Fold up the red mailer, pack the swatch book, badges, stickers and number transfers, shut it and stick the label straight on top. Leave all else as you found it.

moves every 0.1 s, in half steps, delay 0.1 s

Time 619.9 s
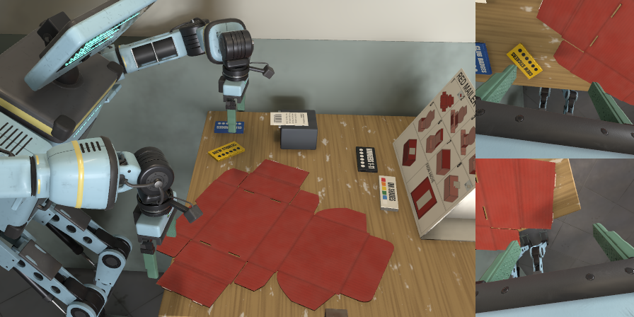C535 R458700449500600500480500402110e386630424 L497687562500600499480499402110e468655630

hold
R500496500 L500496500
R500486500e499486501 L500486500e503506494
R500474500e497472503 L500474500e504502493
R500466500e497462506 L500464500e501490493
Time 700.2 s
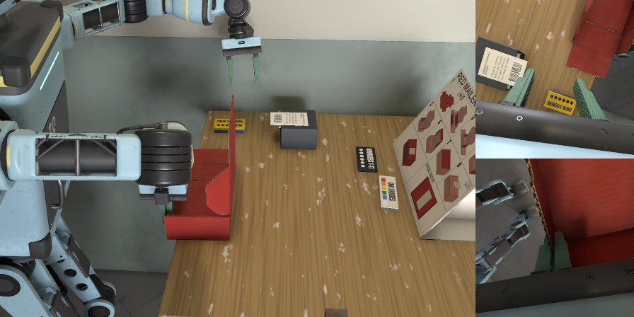C535 R453721497500600500600500494003e467627432 L503677598510590458401507493059e421626626

hold
hold
hold
L501526469493500505493
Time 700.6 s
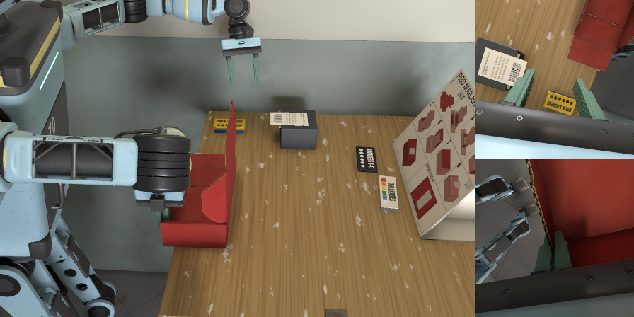C535 R452721493500600500600500492003e467626428 L503678598509590458401507493059e421626626

L503552438485500508500
L505564426483500509493
L504558428483500509500
L504558428483500509493
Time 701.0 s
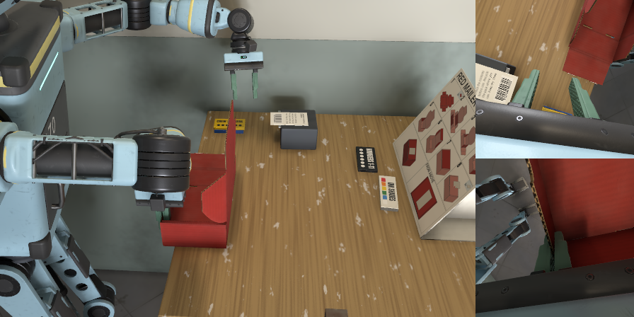C535 R452721493499600500600501492003e467626428 L504687587505587451400501492045e424632623

L502560429485500508500e526534472
L504560428483500506493e525534469
L502560429483500509500
L501562431485500508493
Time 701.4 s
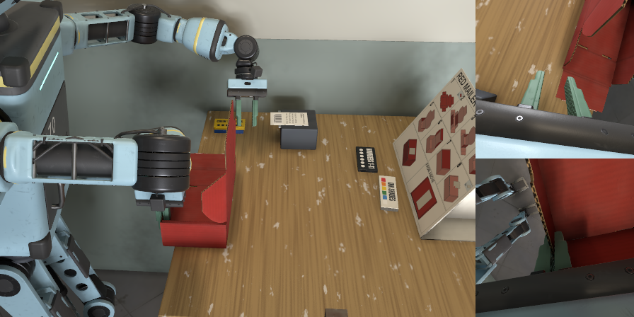C535 R452721493499600500600501492003e467626429 L504700571499580440400494493031e430640617

L498564434487500505500
L490568440493500505493
L480564447
L463540469499490504493e480512519
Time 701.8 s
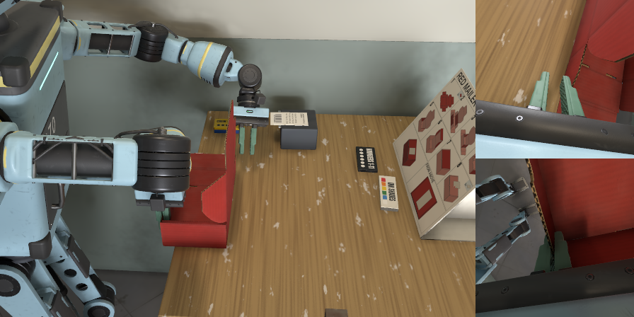C535 R452721493499600500600501492003e467626429 L503714556495574433401488494017e434650608

L449510491499482507500
L449498502501474511496
L456498501502468513500
L460500493503466511497
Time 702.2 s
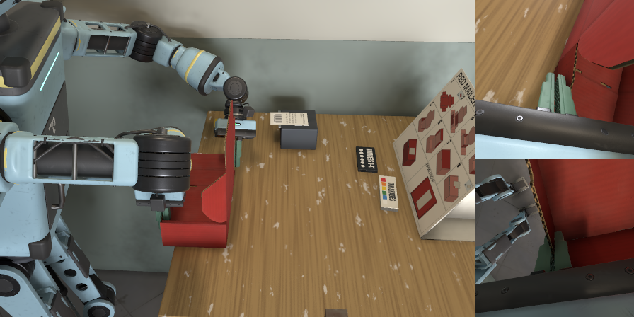C535 R451721493499600500600501493003e467627428 L494719552499574433403482482003e427650615

L460498485506466508500
L464500478507466507500
L469500475509466508500
L475500472510466507500e503468508
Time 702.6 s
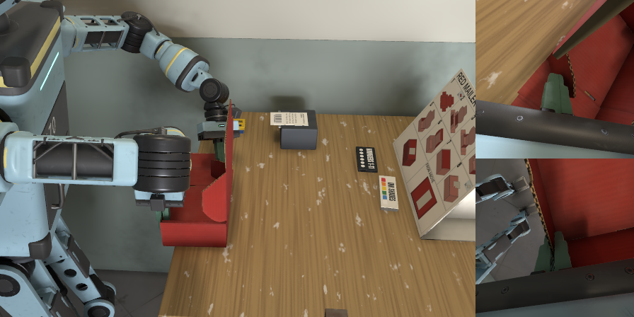C535 R451721493499600500600501494003e467627428 L486719549512577438413478456000e420646623

L480498468512466505500
L484498467509466505500
L491500468507466507500
L494500471507464507500
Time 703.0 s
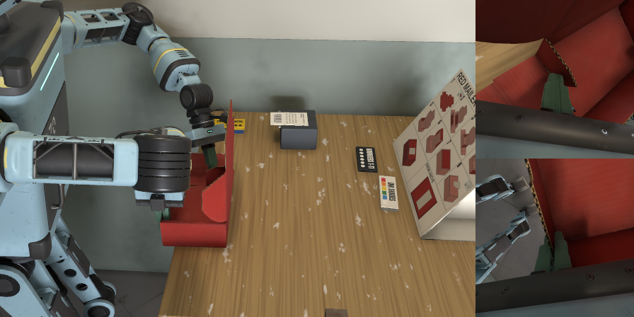C535 R451721493499600500600501493003e467627428 L481719542523582448428479434000e422640624

L498500469507464504500
L506500470507464504500
L510500471507462504500
L513500471507462504500
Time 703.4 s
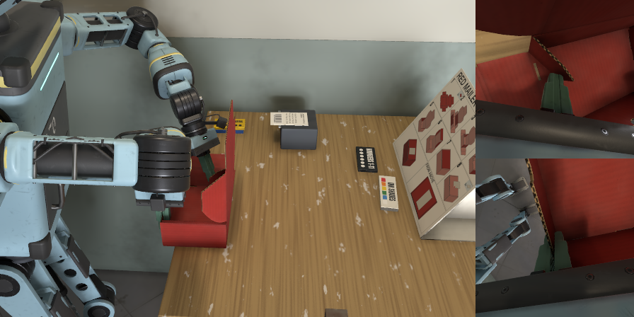C535 R452721493499600500600501492003e467627428 L480719536532586460449480416000e426643619

L514500470506464505500
L525500466502466507500
L535502467497466506500e535514453
L526502478497478503500
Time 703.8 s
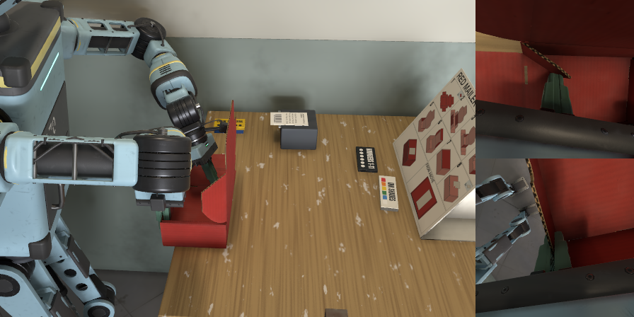C535 R452721493499600500600501492003e467627428 L484719529537589473475482405000e433649611

L510500492499492501500
hold
hold
hold
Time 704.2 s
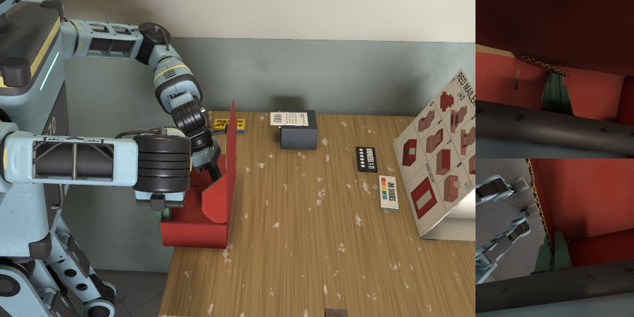C535 R452721493499600500600501492003e467627428 L487719526538589476485481403000e435649607

hold
L475492531500500508500
L446482559502500515500
L437474570501500517500
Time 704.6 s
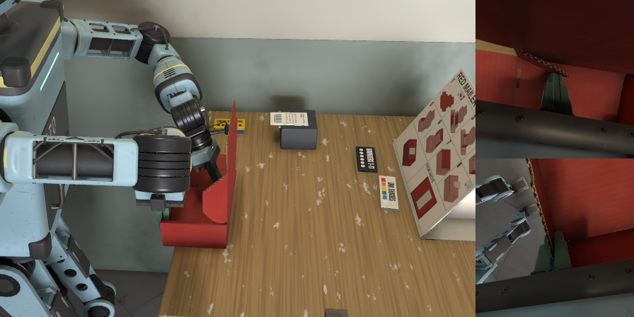C535 R452721493499600500600501492003e467627429 L485719529536590476486480403000e434649609

L437474567501500517500
L437470564501500517500
L436464561499500516500e445460552
L432466560501500514500
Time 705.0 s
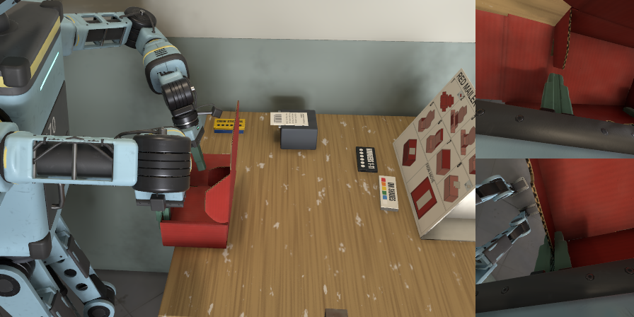C535 R452721493499600500600501492003e467627428 L472712543525594477488480403000e423642622

L429472554501502514500
L424494542502502510500
L425520526500500506500
L451554512
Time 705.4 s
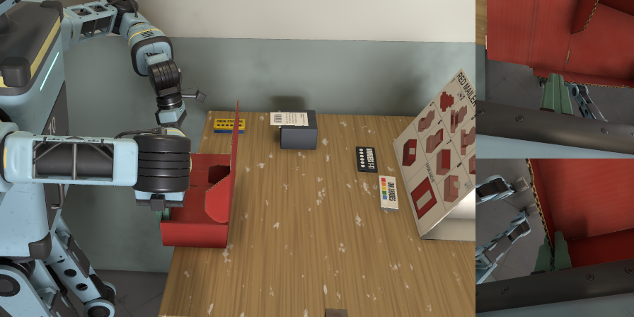C535 R452721493499600500600501492003e467627428 L456707555517596478489479403000e409636632

L487574505
L534552498e532518483
L569518492e550504475
L578500476
